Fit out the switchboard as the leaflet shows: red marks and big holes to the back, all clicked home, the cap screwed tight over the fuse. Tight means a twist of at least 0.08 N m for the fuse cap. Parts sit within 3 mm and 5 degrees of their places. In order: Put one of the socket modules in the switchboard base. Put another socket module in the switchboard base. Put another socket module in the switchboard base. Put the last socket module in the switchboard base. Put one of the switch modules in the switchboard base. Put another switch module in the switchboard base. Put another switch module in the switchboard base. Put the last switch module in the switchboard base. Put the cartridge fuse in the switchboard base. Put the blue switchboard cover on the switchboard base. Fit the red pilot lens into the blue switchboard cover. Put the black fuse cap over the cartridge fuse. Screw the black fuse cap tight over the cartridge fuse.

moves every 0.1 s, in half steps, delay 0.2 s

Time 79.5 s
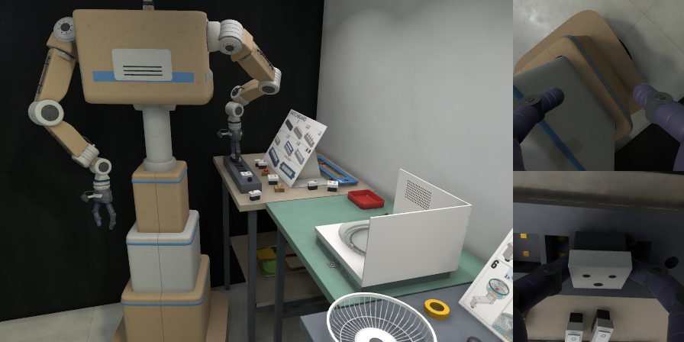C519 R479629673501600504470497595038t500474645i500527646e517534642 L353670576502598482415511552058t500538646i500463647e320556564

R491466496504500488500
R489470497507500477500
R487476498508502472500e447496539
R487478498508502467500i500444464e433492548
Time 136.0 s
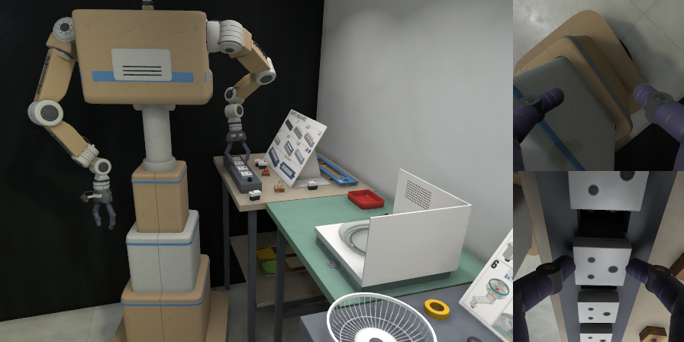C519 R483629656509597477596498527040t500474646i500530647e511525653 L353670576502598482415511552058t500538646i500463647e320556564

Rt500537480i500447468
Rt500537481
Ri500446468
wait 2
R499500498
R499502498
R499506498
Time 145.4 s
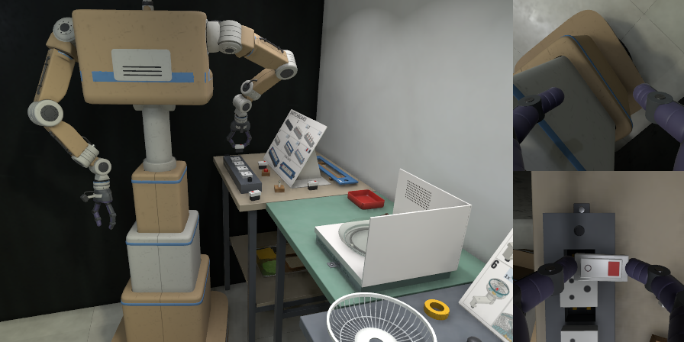C519 R481617682491593537597500523038t500475645i500529646e531519640 L353670576502598482415511552058t500538646i500463647e320556564

hold
R501502497
hold
hold
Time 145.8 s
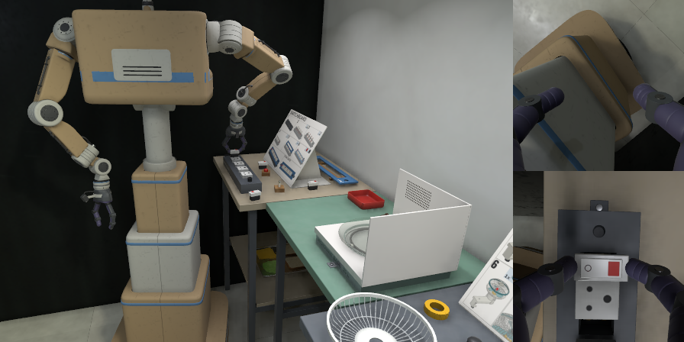C519 R477623681490593536597500526038t500475645i500529646e527523641 L353670576502598482415511552058t500538646i500463647e320556564

R496502498503498501500
R495506499504498502500
R496508498
R496508498503500501500
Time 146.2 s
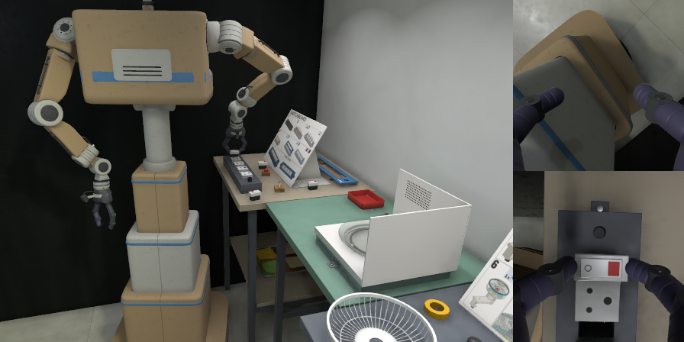C519 R476623681490592537596500527038t500475645i500529646e527523641 L353670576502598482415511552058t500538646i500463647e320556564

R497510499
R499512498
R499516498
R498520497
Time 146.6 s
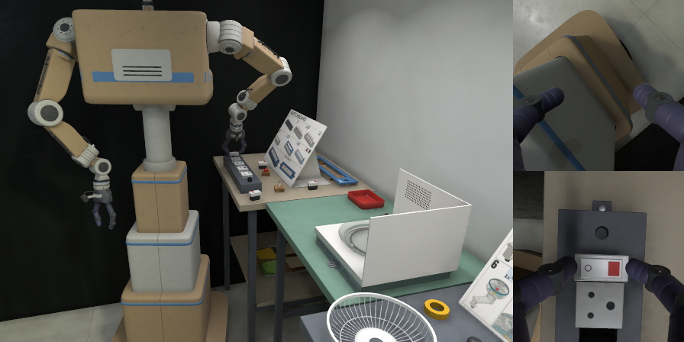C519 R476626681489592538596500527038t500475645i500529646e527525641 L353670576502598482415511552058t500538646i500463647e320556564

R498522497
R499520498e488506507
R501520497t500535482e486504511
R499520498e487504510
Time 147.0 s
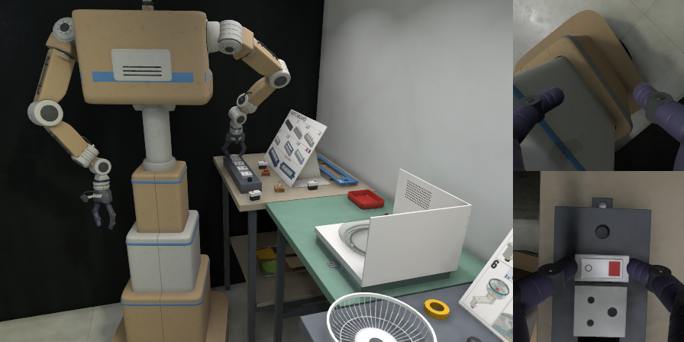C519 R476629681489592539596500526038t500476645i500530646e525527641 L353670576502598482415511552058t500538646i500463647e320556564

Rt500536481
hold
R501506497
R501498497
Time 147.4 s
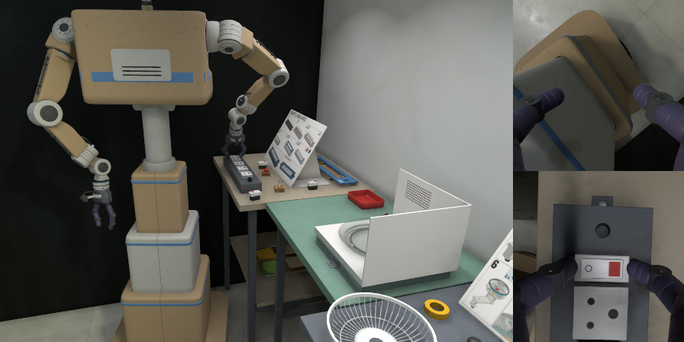C519 R476630681490591539596500526038t500476644i500530645e524526642 L352670575502598483415511552058t500538646i500463647e320556564

R499492498
R499490498
hold
hold
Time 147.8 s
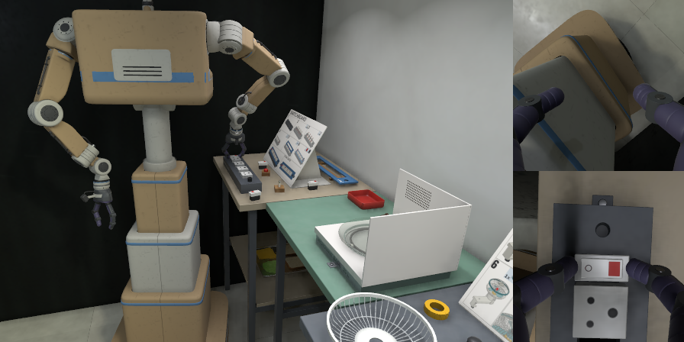C519 R476630681489592538596500527038t500475645i500529646e524526642 L353670576502598482415511552058t500538646i500463647e320556564

Rt500528488i500457480
Rt500510497i500483496
Rt500499500i500501500
Rt500497500i500503500
Rt500496500i500504500
Rt500490500i500507500
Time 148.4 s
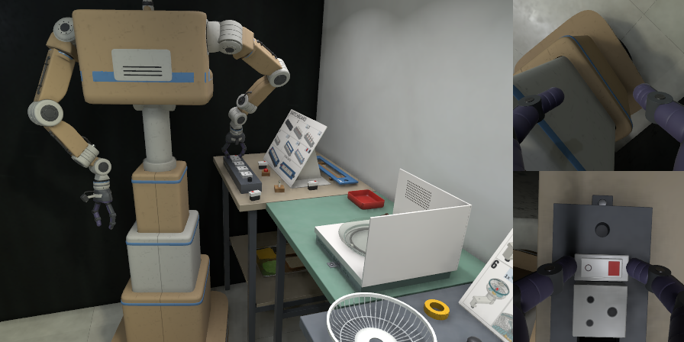C519 R476630681489592538596500527040t500474645i500531647e524526642 L353670576502598482415511552058t500538646i500463647e320556564

Rt500490501
R501498497t500493501i500503500
R501496497
R501486497i500499500
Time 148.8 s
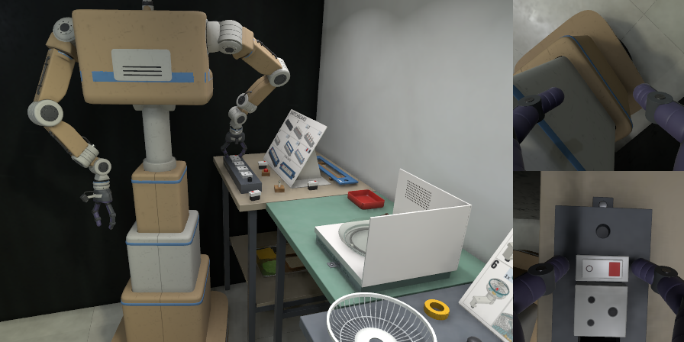C519 R476629681489592538596500527056t500465645i500537647e525526642 L353670576502598482415511552058t500538646i500463647e320556564

R499474498500502500500
R498464497497510499500
R500464493493518500500
R499472491490526499500
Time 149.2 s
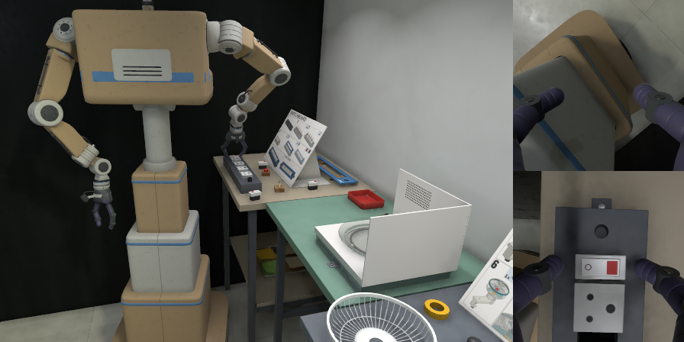C519 R476627681489592539597500526059t500462646i500537647e526524642 L353670576502598482415511552058t500538646i500463647e320556564

R499482487489534497500
R501488483487538498500
R504490476487538498500
R506490471487538498500
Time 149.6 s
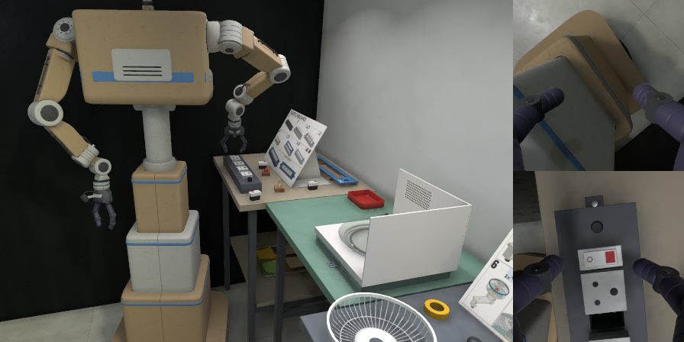C519 R476621680496594534600501509058t500462646i500537647e525522644 L353670576502598482415511552058t500538646i500463647e320556564

R506490468487540501500
R508492463487538501500
R509492457488538503500
R512492453488540503500
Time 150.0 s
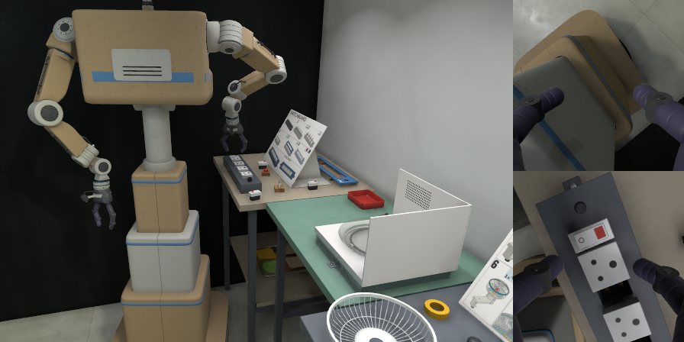C519 R478620674504597526598501481058t500462646i500537647e522523646 L353670576502598482415511552058t500538646i500463647e320556564

R512492451490540503500
R515494447490538503500
R515494444490538503500
R516494441491538505500
